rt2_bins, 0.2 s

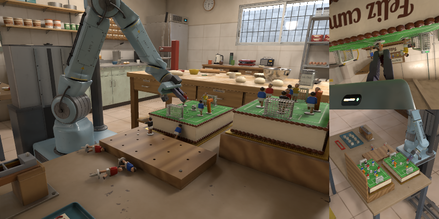R 375 318 100, 81 1 -58, 0 100 1, 9. Base. Camera 864 -382 286, -62 73 -27, 76 65 1

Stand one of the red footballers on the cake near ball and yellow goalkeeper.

0 128 128 125 128 128 128 255 128 128 128
